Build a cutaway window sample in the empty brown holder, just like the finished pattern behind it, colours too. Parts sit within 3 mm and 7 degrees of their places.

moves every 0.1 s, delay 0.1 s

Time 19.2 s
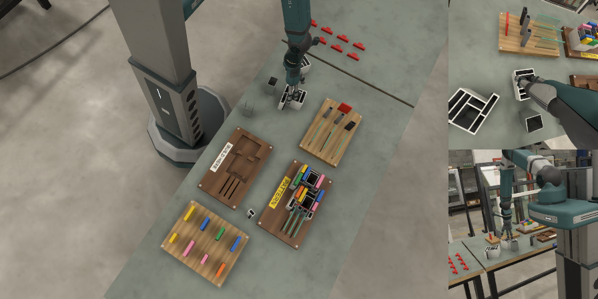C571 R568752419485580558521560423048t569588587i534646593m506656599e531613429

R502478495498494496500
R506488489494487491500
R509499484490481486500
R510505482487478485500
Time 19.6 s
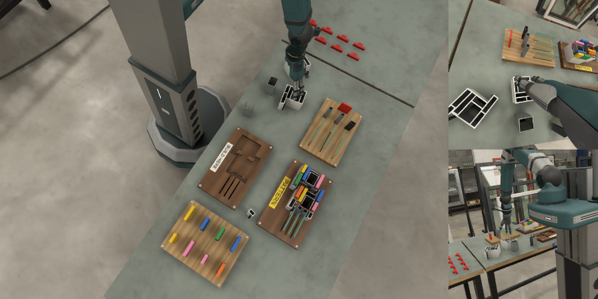C571 R569743416485584552534554423049t569588587i534646593m505657597e527606430

R510506482485478486500
R510505482483479487500
R509505482482479488500
R509506483480480489500
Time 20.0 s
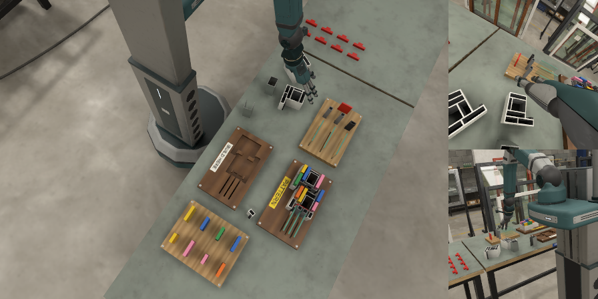C571 R574745407490596527568526431049t569588587i534646593m505657598e527607428

R508506485480482490500
R505503491487489494500
R501502497
hold
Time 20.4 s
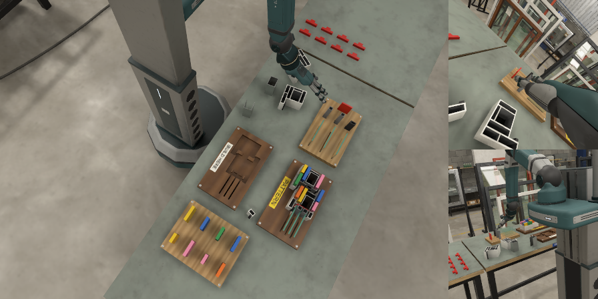C571 R578748400499600500585501447049t569588587i534646593m505657598e528611426

hold
Ri500499501
Rt504490506i498495507m500498503
Rt503461524i494487515m500487513
Rt480429537i490471525m499472522
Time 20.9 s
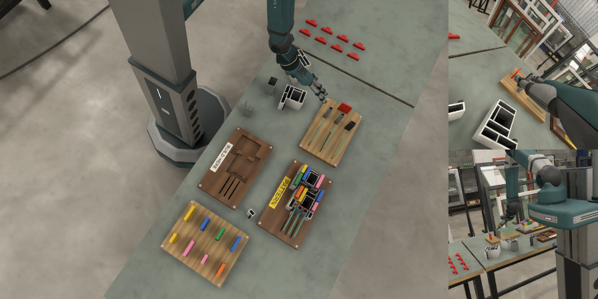C571 R578748400500600500585500448049t569586588i534645595m505657598e528611426

Rt449415529i490470522m499463521
Rt449440515m499466513
Rt464466500i497485507m499477506
Rt485485497
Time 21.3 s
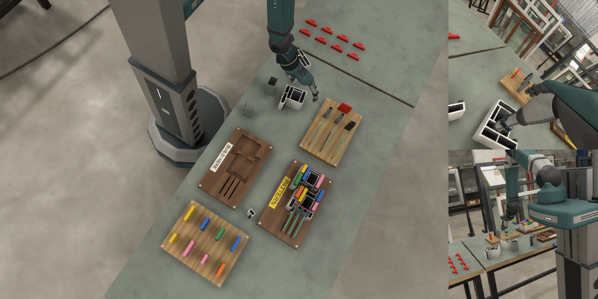C571 R578748400500600500585500448096t531503626i523614621m504618623e528611426

Rt493492497i499495502m500495501
R500499500t497497499
R503496505500499499500
R507492512501499499500
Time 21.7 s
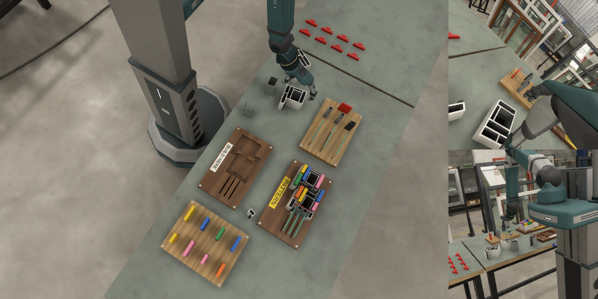C571 R578748400500600500585500447096t516488623i521606624m504607625e528611426

R506493511501499500500
hold
hold
hold
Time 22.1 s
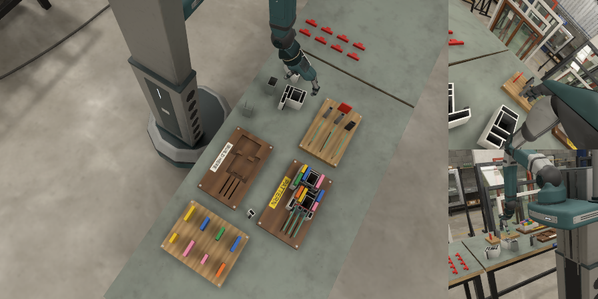C571 R580745403500600501586500449096t516488623i521606624m504606625e528609429

hold
hold
hold
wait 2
R499517503496494502500
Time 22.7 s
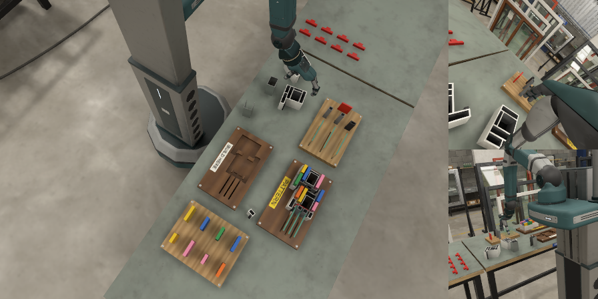C571 R580745403500600501586500449096t516488623i521606624m504606625e528609429

R498535504493489503500
R499536503494490503500
R499529501496494502500
R498522500498497501500
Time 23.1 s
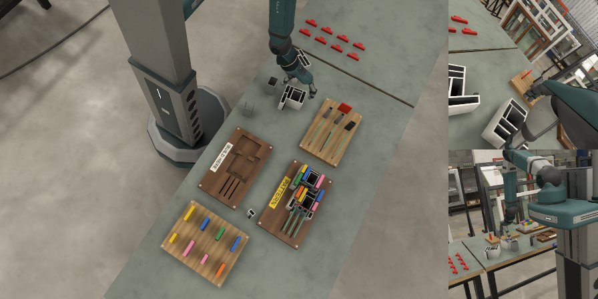C571 R579757404497600494591500459096t516488623i521606624m504606625e533619427

R499516499499499500500
R500509499
hold
hold
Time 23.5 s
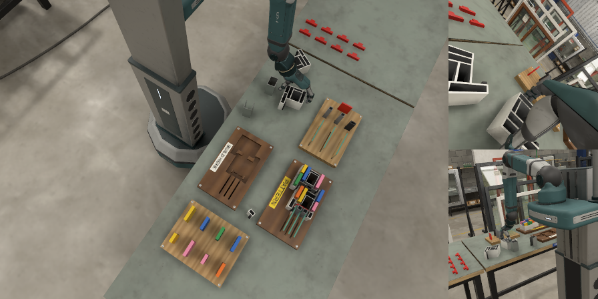C571 R579764404496600492592500462096t516488623i521606624m504606625e535625425

hold
hold
Rt499505501i500492501m500494500
Ri500490501
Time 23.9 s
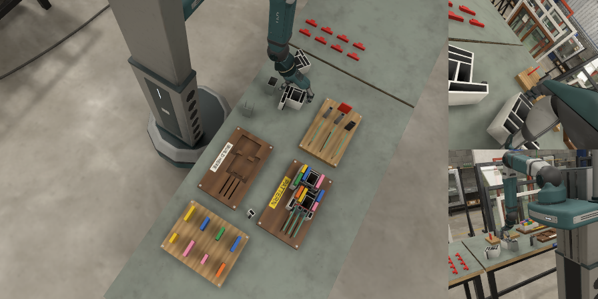C571 R579764404496600492592500462096t516488623i521605624m504606625e535625425

Ri500492501m500494500
Rt500506500i500493500m500494500
Ri500499500m500494500
Rt500505500i500501500m500494500
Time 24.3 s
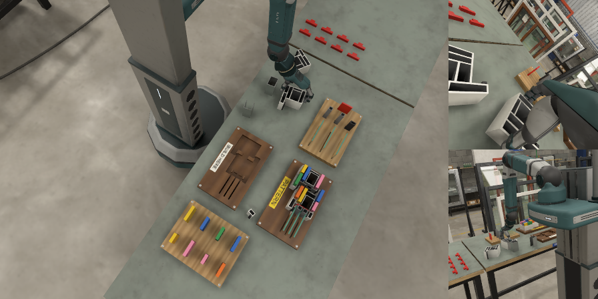C571 R579764404496600492592500462086t515495624i521595625m504598625e535625425

Rt500499500m500494500
Rt500504501i500496501m500499501
Rt500506501i500494501m500499500
Rt500508501
